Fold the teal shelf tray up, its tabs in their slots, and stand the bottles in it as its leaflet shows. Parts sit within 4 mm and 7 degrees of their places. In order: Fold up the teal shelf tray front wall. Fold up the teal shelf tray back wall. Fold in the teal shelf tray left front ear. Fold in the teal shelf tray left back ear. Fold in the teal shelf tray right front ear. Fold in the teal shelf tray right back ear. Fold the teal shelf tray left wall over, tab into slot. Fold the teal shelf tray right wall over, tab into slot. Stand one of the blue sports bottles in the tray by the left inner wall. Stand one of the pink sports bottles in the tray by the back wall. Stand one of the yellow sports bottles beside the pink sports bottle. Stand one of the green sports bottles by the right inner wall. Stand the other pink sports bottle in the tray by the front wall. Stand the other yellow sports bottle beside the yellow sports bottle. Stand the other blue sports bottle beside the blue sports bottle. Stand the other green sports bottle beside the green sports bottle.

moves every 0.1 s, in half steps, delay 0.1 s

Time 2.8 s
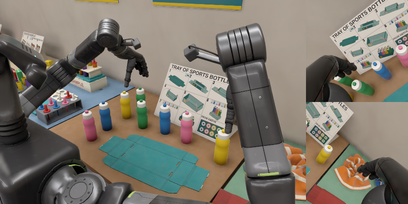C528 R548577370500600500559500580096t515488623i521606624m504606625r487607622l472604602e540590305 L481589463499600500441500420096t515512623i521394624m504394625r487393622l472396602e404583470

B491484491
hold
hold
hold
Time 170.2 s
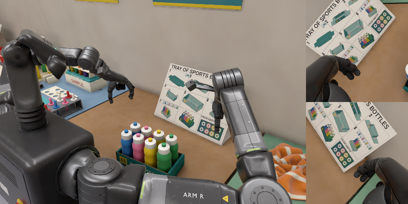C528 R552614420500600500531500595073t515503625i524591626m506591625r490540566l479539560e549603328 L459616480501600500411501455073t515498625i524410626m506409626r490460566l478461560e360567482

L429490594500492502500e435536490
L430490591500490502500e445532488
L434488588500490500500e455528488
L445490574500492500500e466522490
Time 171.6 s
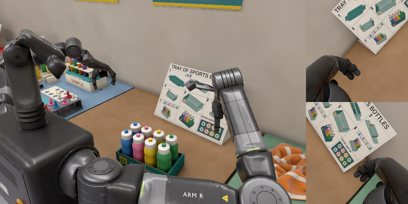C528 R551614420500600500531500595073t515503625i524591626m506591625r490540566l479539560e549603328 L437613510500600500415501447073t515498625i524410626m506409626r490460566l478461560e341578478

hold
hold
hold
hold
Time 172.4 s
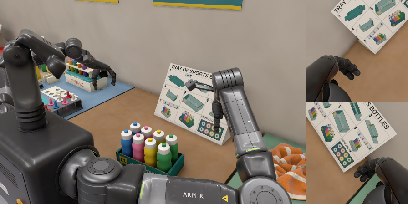C528 R551614420500600500531500595073t515503625i524591626m506591625r490540566l479539560e549603328 L437614509500600500415501447073t515498625i524410626m506409626r490460566l478461560e341578478

done
